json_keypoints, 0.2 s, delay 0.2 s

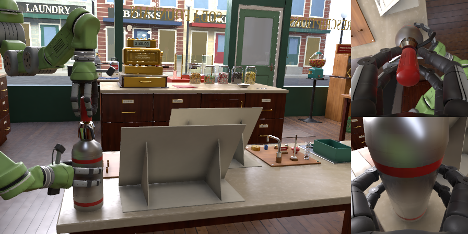R 498 -221 110, 49 84 -25, 86 -50 0, 86, tips 19 -52 147, 18 50 147, -18 49 147, -18 -52 147. L 501 -214 306, 0 0 -100, -4 -100 0, 26, tips 18 21 147, 18 -20 147, -18 -21 147, -18 21 147. Base. Camera 737 -1151 493, 4 98 -21, 100 -3 3
{"right": {"points": [439.5, -321.1, 139.4, 451.9, -193.9, 109.6, 543.9, -247.3, 109.5], "thumb": [19.1, -52.3, 147.2], "index": [18.4, 50.1, 147.1], "middle": [-18.4, 48.9, 147.1], "ring": [-18.4, -51.8, 147.0]}, "left": {"points": [501.6, -214.4, 426.1, 500.6, -236.6, 306.0, 502.2, -191.1, 306.2], "thumb": [18.2, 21.1, 147.1], "index": [18.4, -20.5, 147.1], "middle": [-18.4, -20.6, 146.9], "ring": [-18.4, 20.8, 147.0]}, "base": [0.0, 0.0, 0.000]}

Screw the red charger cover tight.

{"right": {"points": [439.7, -321.5, 139.1, 458.6, -197.9, 109.6, 537.7, -243.9, 109.6], "thumb": [18.1, -29.3, 146.2], "index": [19.4, 11.1, 140.0], "middle": [-17.4, 11.9, 140.1], "ring": [-17.4, -8.8, 140.0]}, "left": {"points": [502.0, -215.1, 427.6, 506.6, -236.4, 307.5, 497.6, -192.7, 307.7], "thumb": [18.3, 20.3, 146.4], "index": [18.4, -20.8, 147.0], "middle": [-18.4, -21.0, 146.8], "ring": [-18.4, 20.1, 146.8]}, "base": [0.0, -0.1, 0.000]}
